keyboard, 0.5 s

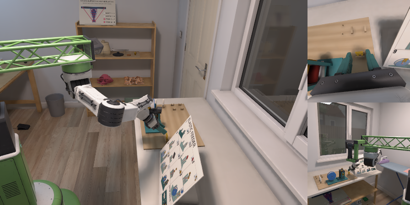R 84 760 1075, 70 70 13, 19 -1 -98, 42. Base. Camera 1659, 2 47 88, 100 -3 0

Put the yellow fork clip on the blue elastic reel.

> d5 f26 w3 e4
